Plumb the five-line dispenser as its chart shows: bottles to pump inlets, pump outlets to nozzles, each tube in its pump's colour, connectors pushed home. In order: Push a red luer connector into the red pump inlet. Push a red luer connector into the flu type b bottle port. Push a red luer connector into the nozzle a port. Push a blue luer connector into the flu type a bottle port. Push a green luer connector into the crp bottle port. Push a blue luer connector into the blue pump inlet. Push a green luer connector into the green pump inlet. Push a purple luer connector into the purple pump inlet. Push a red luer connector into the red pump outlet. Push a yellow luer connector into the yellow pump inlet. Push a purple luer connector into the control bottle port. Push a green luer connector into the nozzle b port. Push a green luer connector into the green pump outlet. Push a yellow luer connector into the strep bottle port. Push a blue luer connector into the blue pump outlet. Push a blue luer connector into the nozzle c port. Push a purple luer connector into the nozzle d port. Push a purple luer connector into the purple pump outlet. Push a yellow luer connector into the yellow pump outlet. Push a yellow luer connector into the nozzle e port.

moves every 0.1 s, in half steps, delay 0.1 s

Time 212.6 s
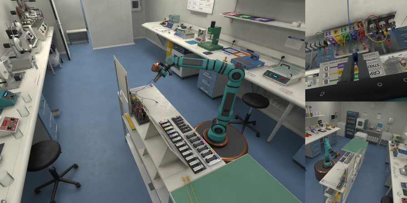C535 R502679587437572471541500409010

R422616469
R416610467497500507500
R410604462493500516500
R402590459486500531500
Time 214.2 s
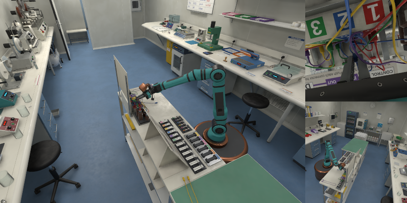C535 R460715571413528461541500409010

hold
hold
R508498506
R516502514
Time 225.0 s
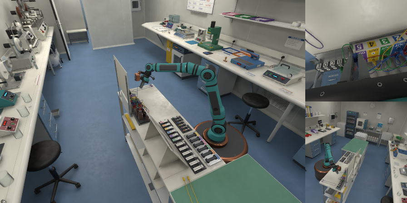C535 R465711618452585478541499409010

R367486555469500570500
R362494544471500570500
R363504531471502570500
R369508522473502565500
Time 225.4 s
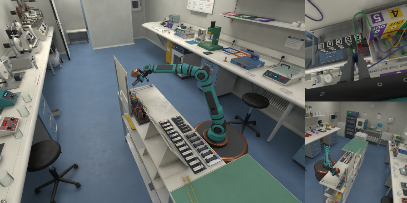C535 R445709627427559466542499409010

R390510514475502555500
R417508509481502542500
R450506504488502527500
R476502500
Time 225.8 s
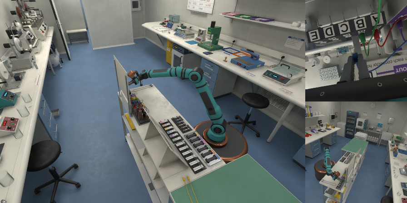C535 R428711629414532461541499409010

hold
hold
hold
hold
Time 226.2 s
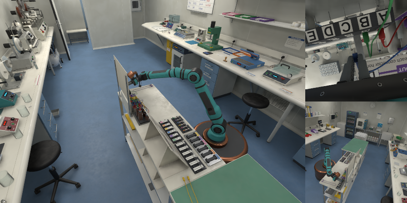C535 R426711629412528461541500409010

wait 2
R506504501
R510512502
R512522503
R512526503
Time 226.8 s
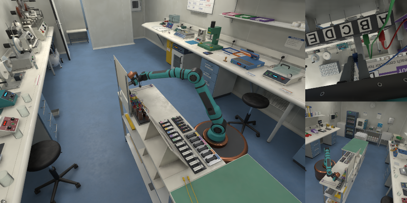C535 R426713629412528461541500409010

R510524502
R506518501
R504510500
hold
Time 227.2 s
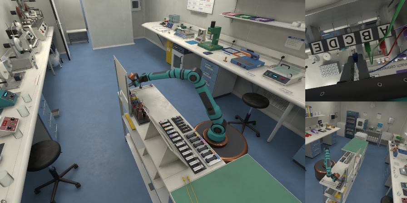C535 R427717630412528461541500409010

hold
hold
R504502500
R504508502
R504514502
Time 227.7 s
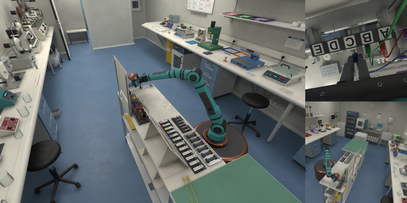C535 R428718630412528461541500409010

R502518501499500502500
R503522499
R503524499
R503522499
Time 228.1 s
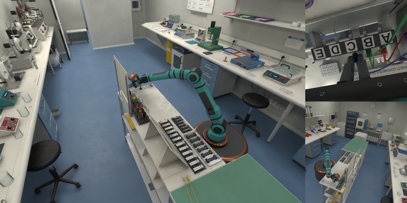C535 R428720630412526461541500409010

hold
R503504499
R503496499
hold
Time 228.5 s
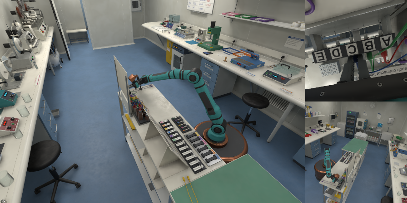C535 R428721630412525461541500409010

hold
hold
R503494499500500500510
hold
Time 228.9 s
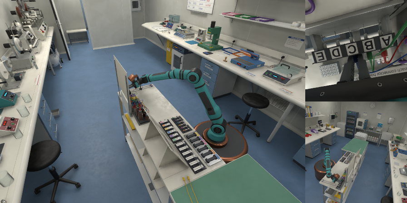C535 R428721630412527461541500409014

R506492501
R525480509503500499500
R548466521503500497500
R579450539509498484500
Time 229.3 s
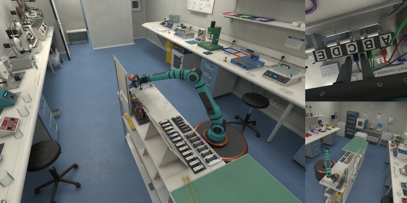C535 R429720631412527461541500409020

R600444555514498469500
R611442565522496451500
R616448574529496436500
R614458577533496427500
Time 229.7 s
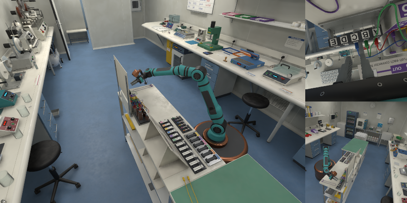C535 R443712639418543462542500409020

R614468582537498422504
R612480585540498421500
R613492583540498422500
R609508582540496422500
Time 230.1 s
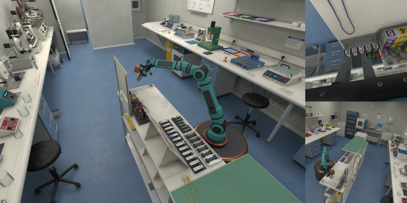C535 R460708651443577472544500410024

R607522582541494422500
R603536580541494422500
R602546578542494422500
R598552576541494425500
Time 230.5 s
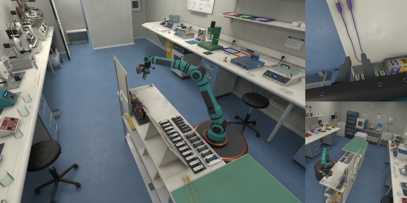C535 R476712664480597490547500412024

R592554571538492427500
R577546559533494438500
R562536545526494453500
R540522527517496470500
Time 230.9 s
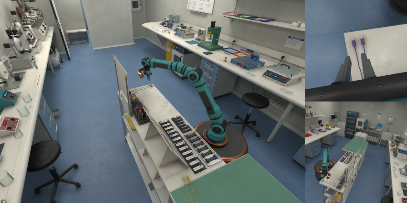C535 R490720675516598509549500413024

hold
hold
R503500499502500497500
hold
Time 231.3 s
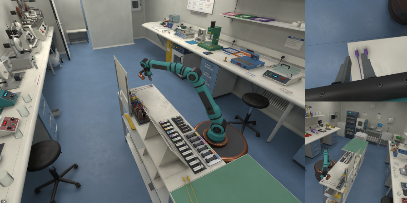C535 R493722677525596514551500414024

hold
R500524500499500502500
R500550500498502503500
R500578500
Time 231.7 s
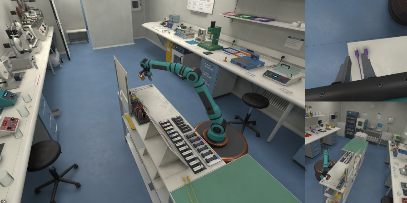C535 R493724677525596515550500414024

R500588500497504505500
R500576500
R502558501
R502532501
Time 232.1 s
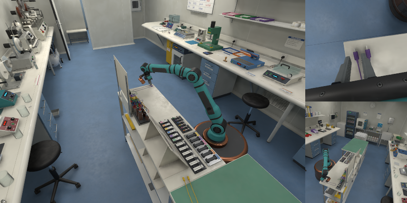C535 R493737677523596513549500413024

R503514499
hold
hold
R503498499499500502476
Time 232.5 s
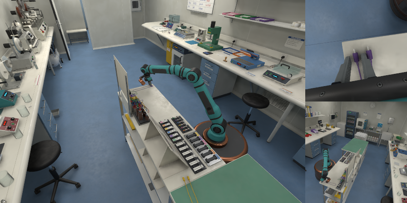C535 R493740677523597513549500413024

hold
hold
hold
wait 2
R503480499
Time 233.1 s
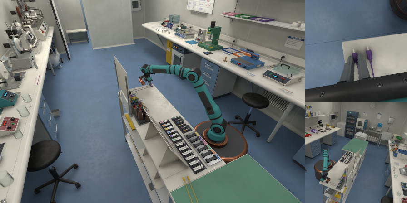C535 R493740677522597512549500413010

R501458498
R489428491496502507500
R474408481491502516500
R444410465483504531500
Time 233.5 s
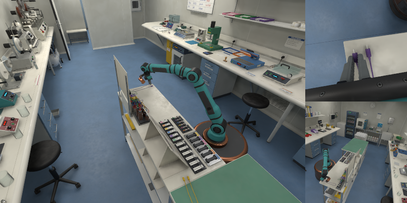C535 R492734677521597511548500413010

R419420449475504546500
R397434437470506559500
R386440430468506564500
R383442427466506568500
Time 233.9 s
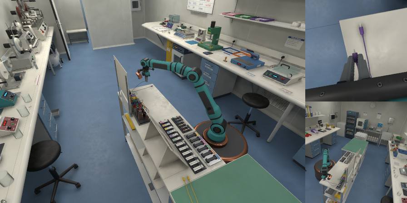C535 R480722670499600499547500411010

R380442427464506569500
R381446426465506570500
R380450427464506572500
R380458428467506573500
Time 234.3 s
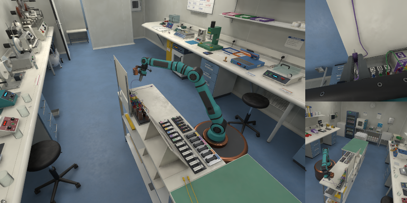C535 R461714658464592482544499410010

R382468428466506575500
R383480429467504575500
R385490430465504574500
R389500435467504571500
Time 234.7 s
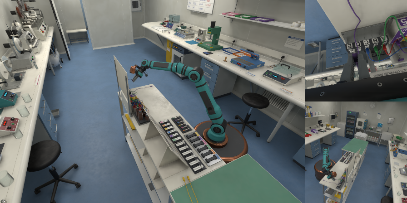C535 R442710647433567469542500409010

R395506441469504567500
R414510452474502556500
R435508464480502544500
R462504478487502529500
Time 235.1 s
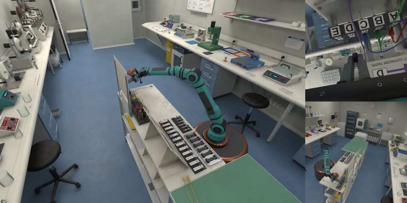C535 R427711638415536461541500409010

hold
R494498493
hold
hold
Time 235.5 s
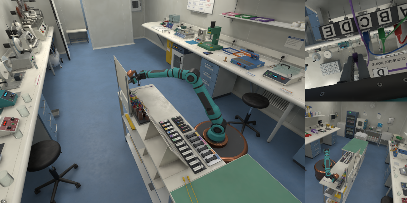C535 R423711637412526461541499409010

hold
hold
hold
hold
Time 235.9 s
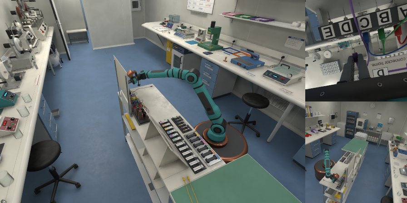C535 R423711636412526461541499409010

hold
R506504501
R510512502
R512522503
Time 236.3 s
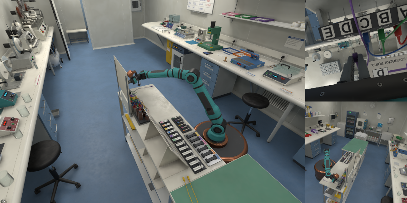C535 R423712636412526461541500409010

R512526503
R508524501
R506518501
hold
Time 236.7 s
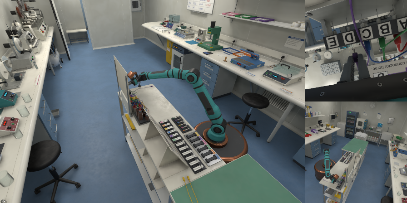C535 R424716637412526461541500409010

hold
R503498499
hold
hold
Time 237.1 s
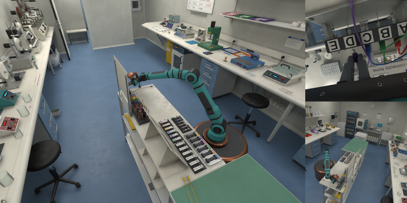C535 R424717637412526461541499409010

hold
R503502499
R503508499
R503514499
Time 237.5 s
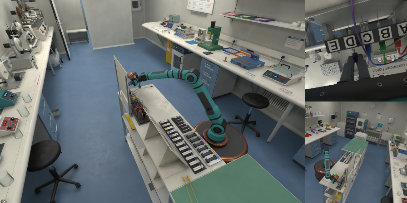C535 R424718637412526461541499409010

R503518499
R503520499
R503524499
R503524499
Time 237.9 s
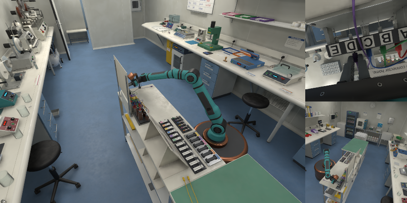C535 R424720637411525461541500409010

R503520499
R503504499
R503498499
R503496499
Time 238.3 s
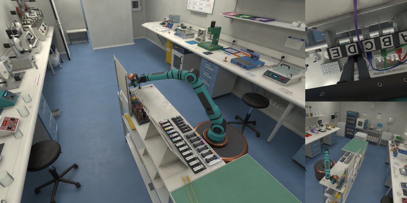C535 R424721637411525461541500409010

hold
hold
hold
R503496499500500500510
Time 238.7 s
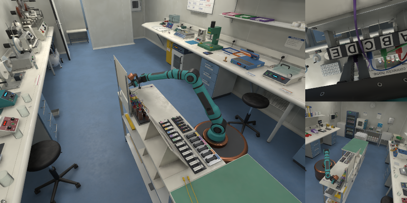C535 R424721637412526461541500409010

hold
hold
hold
R512488503
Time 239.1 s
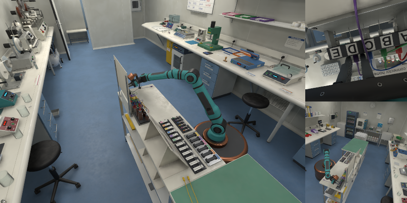C535 R424721637412526461541499409020

R530476511
R558462521504500495500
R586450529508498488500
R610446533511498474500
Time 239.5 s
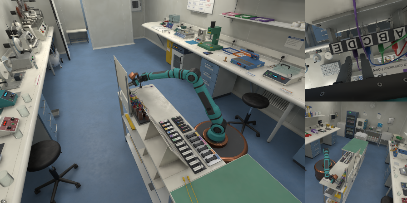C535 R429718639412527461541500409020

R625450534517498462500
R633456531522498451500
R638458530526498444500
R638460530527498440504
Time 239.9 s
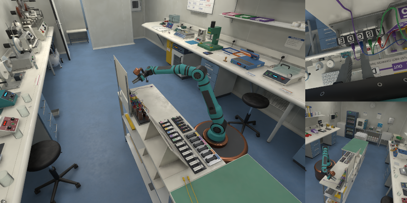C535 R447711644420546463542500409020

R641460530528498440500
R641460533530498441500
R642460531530498441500
R638462530530498441500
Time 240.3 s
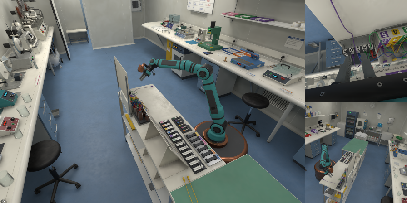C535 R468705649438573471543500410024

R633462528527498442500
R617466525525498448500
R595470519520498459500
R567478513515498469500
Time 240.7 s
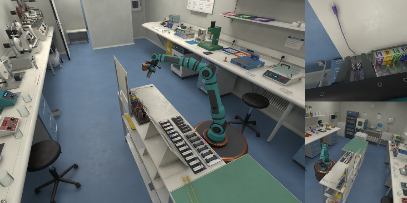C535 R488700653463591482544500410024

R539488508
hold
hold
hold
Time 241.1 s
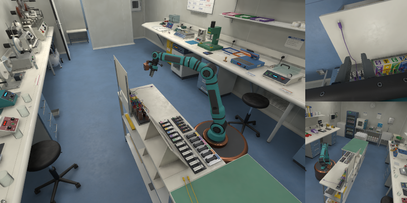C535 R494698655472595486544500410024

hold
R505518509506500487500
R505540521512502475500
R506572537521504457500
R506592547527504444500
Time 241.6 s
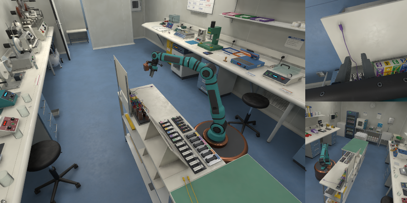C535 R495700656477597488544500410024

R508602553531504437500
R509602555531504435500
R508586548526504444500
R509566537521504455500
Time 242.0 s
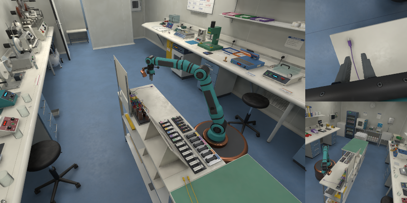C535 R495716663507600503543500410024

R505538522
R504518511
R503504503504500495500
hold
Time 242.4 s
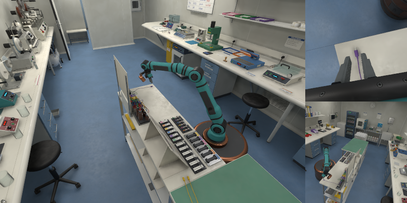C535 R496725668526596511541499409024

hold
hold
R502520501
R502544501
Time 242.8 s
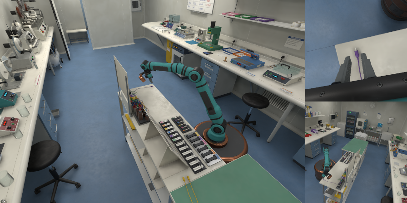C535 R496725668526596512541500409024

R502566501
R502574501500502500500
R502564501
R503548499
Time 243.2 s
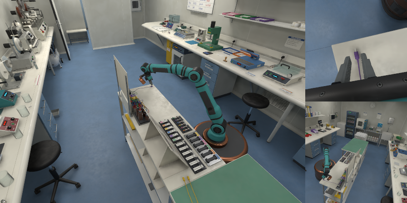C535 R496733668527596512541500409024

R501528498
hold
hold
hold
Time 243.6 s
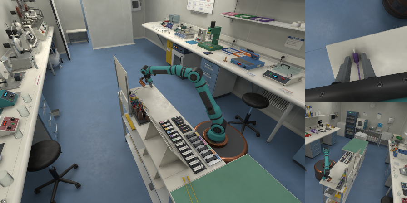C535 R496740668527596512540500408024

R502498501500500500476
hold
hold
hold
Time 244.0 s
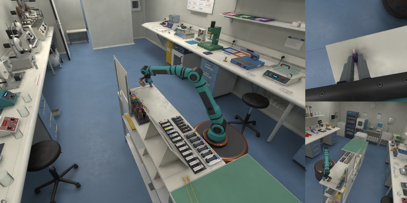C535 R496740668527596512540500408011

R503498499
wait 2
R503480499
R502458496499500502500
R493428486497500507500
R482410470493500516500
R459414443486500533500
